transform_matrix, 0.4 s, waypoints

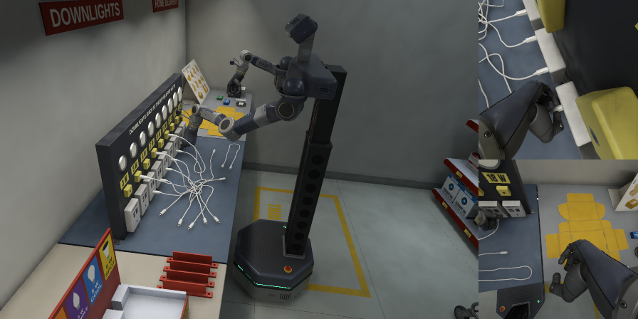R 353 -336 270, -24 48 -84, 75 -46 -48, 10, tips 17 29 106, 18 65 108, 6 43 75, -10 41 66, -21 39 59. L 617 -91 38, 40 -49 -77, 0 -85 53, 3, tips 14 -35 105, 18 -61 108, 6 -45 63, -11 -43 55, -22 -42 51. Base. Camera 227 1400 850, 3 -86 -50, -99 -8 8
right matrix: 0.613 0.751 -0.245 0.353 0.750 -0.456 0.478 -0.336 0.248 -0.477 -0.843 0.270; gripper: 0.010; thumb: 0.017 0.029 0.106; index: 0.018 0.065 0.108; middle: 0.006 0.043 0.075; ring: -0.010 0.041 0.066; little: -0.021 0.039 0.059
left matrix: 0.915 -0.002 0.403 0.617 0.213 -0.846 -0.488 -0.091 0.342 0.533 -0.774 0.038; gripper: 0.003; thumb: 0.014 -0.035 0.105; index: 0.018 -0.061 0.108; middle: 0.006 -0.045 0.063; ring: -0.011 -0.043 0.055; little: -0.022 -0.042 0.051
base: 0.000 0.000 0.000

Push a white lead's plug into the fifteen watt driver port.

right matrix: 0.508 0.842 -0.182 0.344 0.806 -0.391 0.444 -0.253 0.303 -0.373 -0.877 0.217; gripper: 0.009; thumb: 0.018 0.030 0.106; index: 0.017 0.065 0.108; middle: 0.006 0.043 0.074; ring: -0.010 0.040 0.066
left matrix: 0.918 -0.002 0.397 0.600 0.210 -0.847 -0.488 -0.082 0.337 0.531 -0.777 0.052; gripper: 0.011; thumb: 0.017 -0.028 0.106; index: 0.017 -0.065 0.108; middle: 0.006 -0.043 0.071; ring: -0.010 -0.041 0.060; little: -0.022 -0.040 0.054
